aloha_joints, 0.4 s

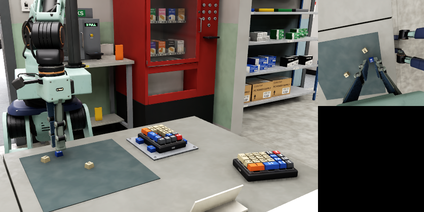R joints -19 33 -25 113 22 38 56, 481 -14 43, 1 0 -100, -97 -23 -1, 22. Torso joints 371. Camera 1341 -91 385, -88 38 -28, 40 92 0
[-0.325, 0.582, -0.436, 1.968, 0.385, 0.664, 0.982, 0.16, 0.371]

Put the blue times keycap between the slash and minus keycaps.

[-0.325, 0.588, -0.435, 1.968, 0.386, 0.657, 0.983, 0.16, 0.371]
